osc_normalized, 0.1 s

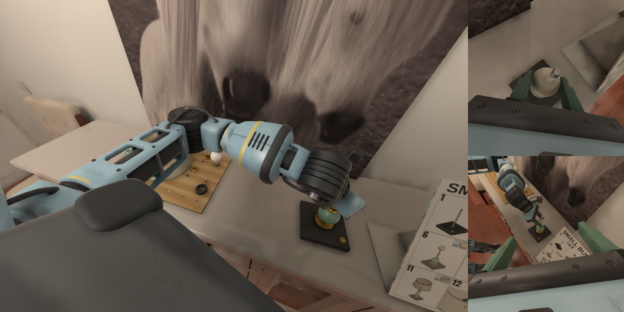R 406 -277 467, 36 75 -56, 93 -22 31, 110. L 508 -40 140, 55 -34 -76, -53 -85 0, 47. Base. Head 35 41. Camera 148 49 507, 62 44 -65, 58 -82 0

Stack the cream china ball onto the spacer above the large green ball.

[0.000, 0.000, 0.000, 0.000, 0.000, 0.000, -1.00, 0.000, -0.001, -0.017, 0.000, 0.000, 0.000, 0.33, 0.000, 0.000, 0.000, 0.000, 0.000]
